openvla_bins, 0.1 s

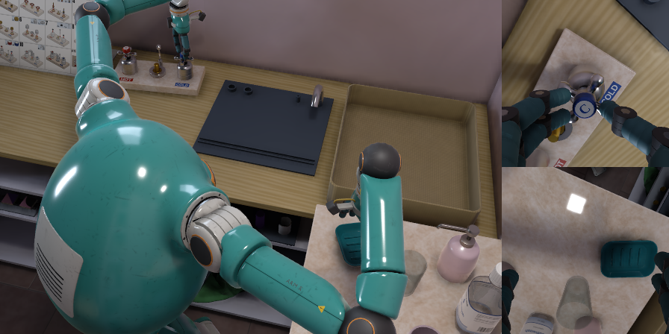R 227 152 1142, -2 68 73, -18 -72 67, 126, tips 0 -75 146, 12 74 147, -12 74 147. L -224 -384 1805, -1 69 73, 34 69 -64, 27, tips 0 22 145, 12 -22 146, -12 -22 147. Base. Camera 1187, 1 -68 -73

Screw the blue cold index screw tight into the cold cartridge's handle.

128 128 128 128 128 128 255 128 128 128 128 128 128 128 128 128 128 128 128 127 101 98 57 128 128 128 128 128 128 128 128 128 128 128 128
